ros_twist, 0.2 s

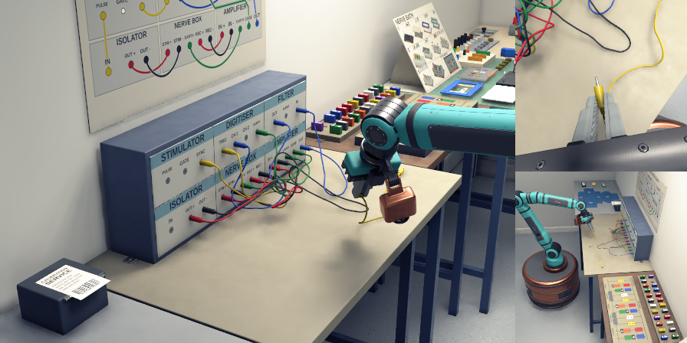R 464 -36 110, 45 -24 -86, -47 -88 1, 10. Camera -421 1144 760, 66 -65 -38, -70 -71 -2

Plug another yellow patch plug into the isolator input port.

twist: {linear: {x: -0.013, y: 0.241, z: -0.007}, angular: {x: 0.01, y: -0.01, z: 0.50}}
gripper: {position: 0.000}
